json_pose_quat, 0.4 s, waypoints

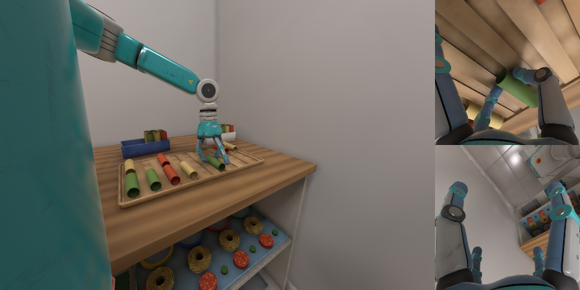R 451 -178 347, 0 0 -100, 0 100 0, 126, tips 0 -73 123, 72 0 123, 0 72 123, -72 0 123. L 415 444 29, -1 -8 -100, 99 -12 0, 26, tips 0 19 123, 96 0 108, 0 -20 124, -96 0 109. Base. Head 50 17. Camera 138 72 219, 61 74 -30, 77 -64 0
{"right": {"position": [0.451, -0.178, 0.347], "rotation": [0.001, 0.000, -1.000, 0.000], "gripper": 0.126, "thumb": [0.000, -0.073, 0.123], "index": [0.072, 0.000, 0.123], "middle": [0.000, 0.072, 0.123], "ring": [-0.072, 0.000, 0.123]}, "left": {"position": [0.415, 0.444, 0.029], "rotation": [0.026, 0.748, 0.662, -0.027], "gripper": 0.026, "thumb": [0.000, 0.019, 0.123], "index": [0.096, 0.000, 0.108], "middle": [0.000, -0.020, 0.124], "ring": [-0.096, 0.000, 0.109]}, "base": [0.000, 0.000, 0.000], "head": [0.880, 0.300]}

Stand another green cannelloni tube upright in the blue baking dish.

{"left": {"position": [0.415, 0.444, 0.023], "rotation": [0.028, 0.743, 0.669, -0.024], "gripper": 0.021, "thumb": [0.000, 0.017, 0.123], "index": [0.095, 0.000, 0.110], "middle": [0.000, -0.016, 0.123], "ring": [-0.094, 0.000, 0.111]}, "base": [0.000, 0.000, 0.001], "head": [0.878, 0.299]}
